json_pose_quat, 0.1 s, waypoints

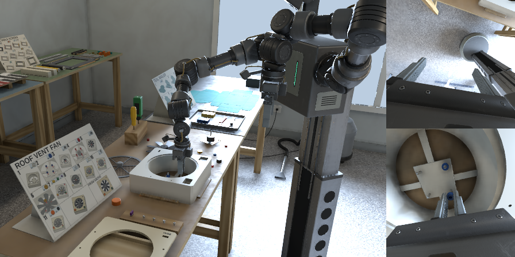R 510 -145 51, 0 -1 -100, -63 -78 0, 14. L 398 316 456, 0 0 -100, -61 -79 0, 110. Base. Camera 1057 1299 878, -35 -86 -38, -93 37 3
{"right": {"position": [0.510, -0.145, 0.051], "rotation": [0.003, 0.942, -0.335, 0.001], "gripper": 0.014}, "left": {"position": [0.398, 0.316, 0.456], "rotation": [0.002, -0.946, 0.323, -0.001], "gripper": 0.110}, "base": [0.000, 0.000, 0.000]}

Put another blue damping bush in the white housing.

{"right": {"position": [0.509, -0.145, 0.049], "rotation": [0.000, 0.942, -0.336, 0.000], "gripper": 0.000}, "left": {"rotation": [0.002, -0.946, 0.324, -0.001]}, "base": [0.000, 0.000, -0.001]}
